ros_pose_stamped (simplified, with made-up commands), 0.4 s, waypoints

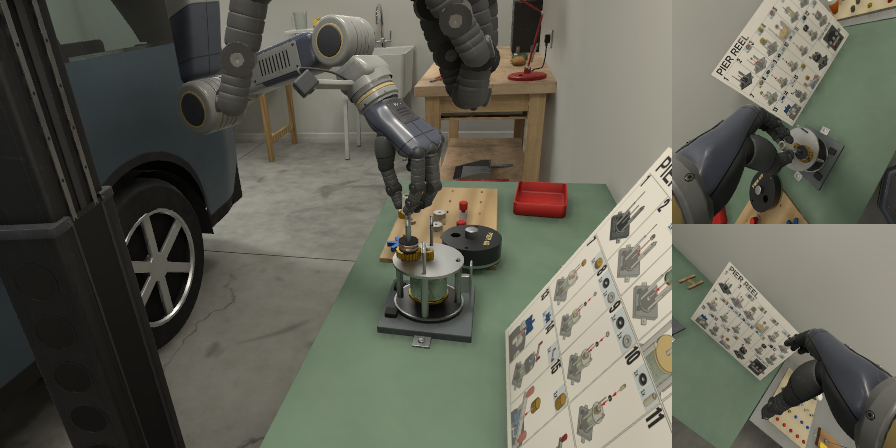R 369 -393 1248, 0 0 -100, 100 0 0, 96, tips 15 -12 123, 21 106 124, 4 106 125, -13 107 122, -28 104 102. L 413 -19 1027, 0 0 -100, -76 66 0, 7, tips 15 -35 124, 23 -56 125, 6 -57 126, -10 -41 57, -22 -41 52. Base. Camera 389 -649 1288, -11 90 -42, 99 8 -8
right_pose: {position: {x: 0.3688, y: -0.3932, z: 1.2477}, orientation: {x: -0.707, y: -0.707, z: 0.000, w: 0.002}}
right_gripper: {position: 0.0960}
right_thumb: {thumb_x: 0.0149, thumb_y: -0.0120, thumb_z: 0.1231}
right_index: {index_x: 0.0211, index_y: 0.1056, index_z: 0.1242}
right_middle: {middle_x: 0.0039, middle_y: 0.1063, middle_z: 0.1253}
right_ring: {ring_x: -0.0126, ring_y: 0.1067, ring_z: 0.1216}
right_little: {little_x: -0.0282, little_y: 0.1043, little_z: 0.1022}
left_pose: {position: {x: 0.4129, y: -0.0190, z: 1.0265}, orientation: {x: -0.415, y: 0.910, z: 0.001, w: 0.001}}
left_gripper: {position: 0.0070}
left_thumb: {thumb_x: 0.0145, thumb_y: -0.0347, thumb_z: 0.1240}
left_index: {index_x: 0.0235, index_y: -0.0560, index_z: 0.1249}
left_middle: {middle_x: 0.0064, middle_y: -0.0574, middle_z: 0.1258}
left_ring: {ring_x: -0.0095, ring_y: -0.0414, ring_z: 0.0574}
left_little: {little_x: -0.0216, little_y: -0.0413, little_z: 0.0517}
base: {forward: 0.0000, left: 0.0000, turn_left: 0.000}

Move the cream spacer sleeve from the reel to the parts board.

right_pose: {position: {x: 0.3689, y: -0.3930, z: 1.2477}, orientation: {x: -0.707, y: -0.707, z: 0.000, w: 0.002}}
left_pose: {position: {x: 0.4128, y: -0.0104, z: 1.0684}, orientation: {x: -0.415, y: 0.910, z: 0.001, w: 0.001}}
left_gripper: {position: 0.0000}
left_thumb: {thumb_x: 0.0143, thumb_y: -0.0426, thumb_z: 0.1214}
left_index: {index_x: 0.0235, index_y: -0.0541, index_z: 0.1240}
left_middle: {middle_x: 0.0063, middle_y: -0.0514, middle_z: 0.1227}
left_ring: {ring_x: -0.0105, ring_y: -0.0423, ring_z: 0.0565}
left_little: {little_x: -0.0214, little_y: -0.0414, little_z: 0.0515}
